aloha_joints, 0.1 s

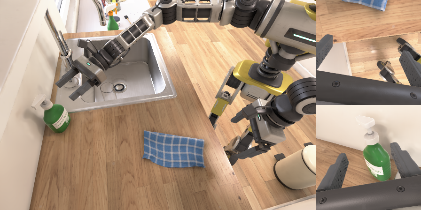R joints 69 71 -79 65 -133 5 41, 639 -581 1052, 96 -16 -24, -16 -99 0, 70. L joints 112 10 -113 87 -68 59 5, 467 -48 1023, 11 -23 -97, -91 -42 0, 110. Torso joints 440. Camera 802 -157 1471, -53 -28 -80, -53 85 5
[1.952, 0.170, -1.965, 1.512, -1.184, 1.033, 0.085, 1.00, 1.207, 1.235, -1.373, 1.133, -2.320, 0.083, 0.717, 0.63, 0.440]

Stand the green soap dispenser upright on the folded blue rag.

[1.951, 0.170, -1.965, 1.511, -1.184, 1.033, 0.084, 1.00, 1.105, 1.200, -1.209, 1.124, -2.429, 0.147, 0.763, 0.54, 0.440]
